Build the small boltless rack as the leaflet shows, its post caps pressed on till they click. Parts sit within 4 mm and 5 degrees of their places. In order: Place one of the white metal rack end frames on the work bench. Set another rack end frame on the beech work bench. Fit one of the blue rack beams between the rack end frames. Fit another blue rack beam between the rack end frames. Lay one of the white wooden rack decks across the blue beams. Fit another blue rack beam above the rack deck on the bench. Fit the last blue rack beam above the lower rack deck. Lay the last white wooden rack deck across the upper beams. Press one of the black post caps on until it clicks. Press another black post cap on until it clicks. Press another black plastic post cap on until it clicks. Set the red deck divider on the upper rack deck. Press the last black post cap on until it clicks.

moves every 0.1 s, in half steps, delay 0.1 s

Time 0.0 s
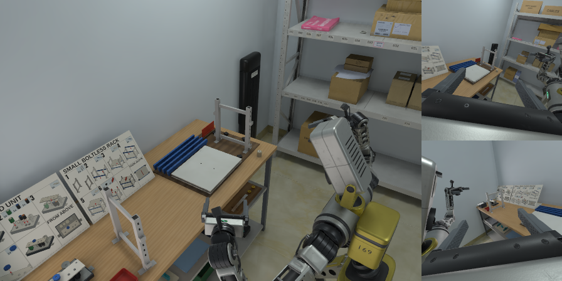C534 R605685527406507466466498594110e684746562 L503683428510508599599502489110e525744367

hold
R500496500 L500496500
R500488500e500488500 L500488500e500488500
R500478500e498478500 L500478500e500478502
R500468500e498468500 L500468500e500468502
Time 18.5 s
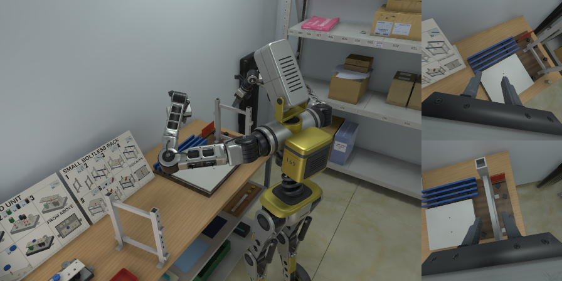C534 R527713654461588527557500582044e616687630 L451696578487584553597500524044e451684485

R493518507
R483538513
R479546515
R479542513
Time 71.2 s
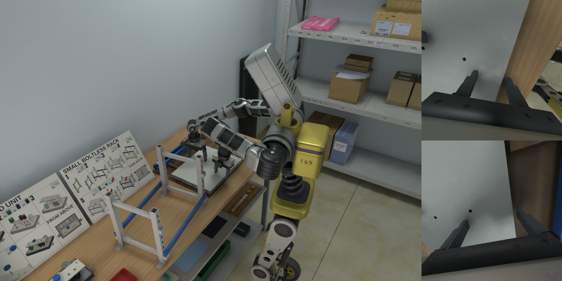C534 R470779612508600495418509557104e532696614 L501779576489599508582513444060e492675522

R514498490498500500500 L484498509e490514490
R512488488 L484484509e486504485
R511472486 L484468509503500505500e483500483
R510448488 L484444509e476488473
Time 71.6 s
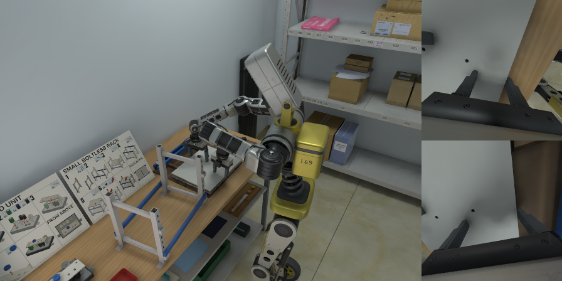C534 R471777612506600495419508558106e534693617 L501778576490599506581512443062e489677519

R510430490497500495500 L482424511504502503500e472480464
R508418501497508495500 L471410515504508503500e474474465
R510414512495516495500 L462408518504516503500
R511412518494522497500 L455406522504522503500
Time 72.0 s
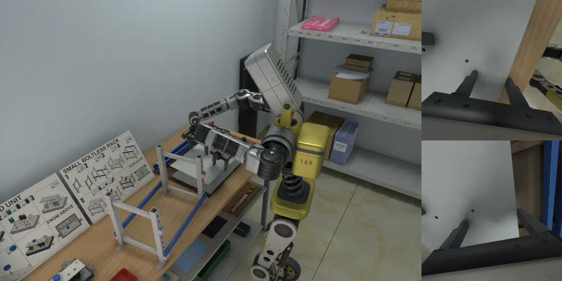C534 R471759616506600496423507564106e537683622 L498760577491599507576512437062e484671512

R510412522495526495500 L455406526504526503500
R510412522495526495500 L452406528506528503500
R509410520494526497500 L452406528506528503500
R509410518494526497500 L452404530506526503500
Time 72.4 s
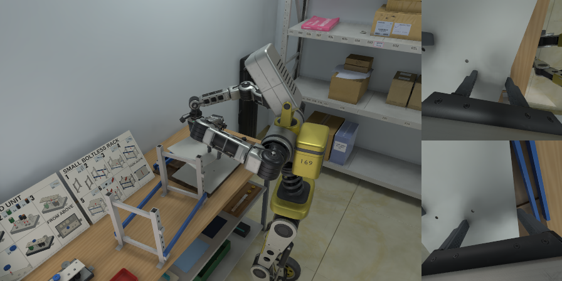C534 R472743623505600495437507577106e541675626 L491744580493599509563511423062e482664508

R509410518494526497500 L454404532506526503500
R509412516494524497500 L455404535506528503500
R507410516494524497500 L455406537506528503500
R506410513494526497500 L457406537508528503500
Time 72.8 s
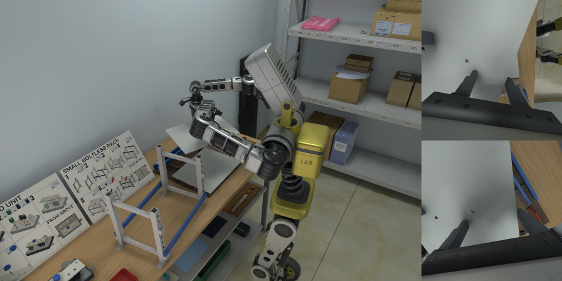C534 R473724630503600494455507589106e544667627 L482724584495599509545511411062e484660508

R506412511494524499500e498458489 L459408537508526503500
R505426505492520499500 L467422535506522501500
R504444499494514499500 L476440530506516501500
R500468490494506499500 L488466522508508501500
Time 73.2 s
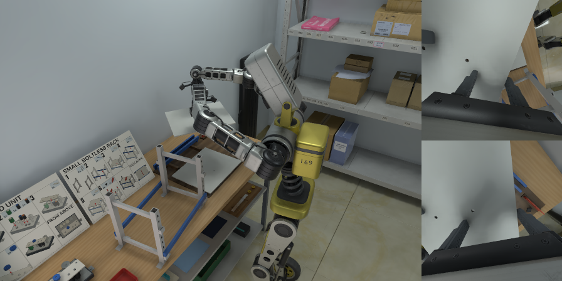C534 R475707636502600492474508596106e544660625 L474708589497599510528511405062e488657513

R499486484 L497484516
hold
L501494514506500501500
hold
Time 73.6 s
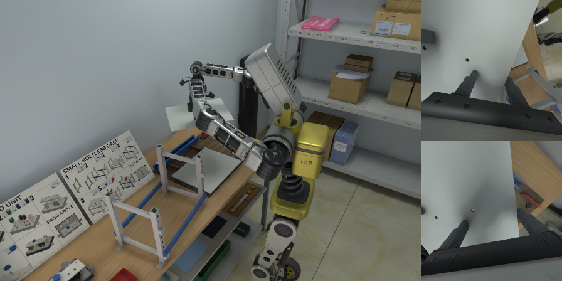C534 R475705637502600493477508597106e544659625 L473705590497599511525511404062e489656514

hold
hold
B500500505
B500500515
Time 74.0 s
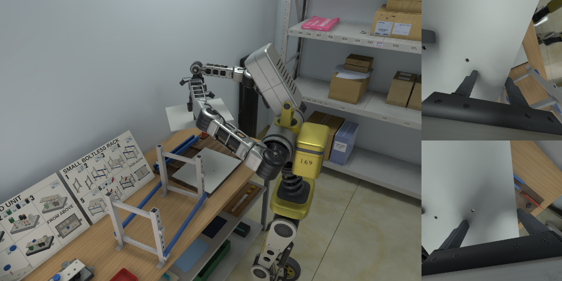C534 R475705637502600493477508597106e543659625 L473705590497599510525511404062e489657513

B500500527
R496496479 L500496510 B500500537
R496496479 B500500546
B500500555
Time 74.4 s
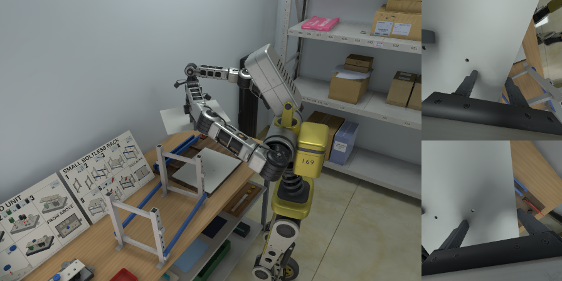C534 R462705625503600493466508594106e531659620 L465705578496599510536511407062e489657504

R500498480 B500500562
B500500568
B500500573
R502496480 L500494512 B500500576
